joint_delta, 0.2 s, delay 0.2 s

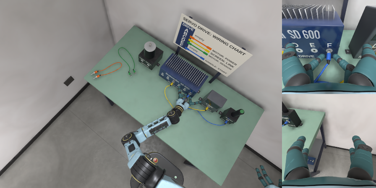R joints -19 32 28 131 53 -62 80, 480 -358 144, 83 19 -53, 22 -98 0, 112, tips 19 -66 131, 19 66 131, -19 66 131, -19 -66 131. L joints 6 32 -19 105 -11 -36 135, 614 260 71, 95 1 -31, 1 -100 0, 112, tips 19 86 120, 19 -86 120, -19 -18 131, -19 19 132. Torso joints 725. Base. Camera 132 296 1187, 24 20 -95, 62 -78 0

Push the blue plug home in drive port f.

R500500500500500499500500t500500500i500500500m500500500r500500500 L466508511525486503512500t500500500i500500500m500500500r500500501 B500500500
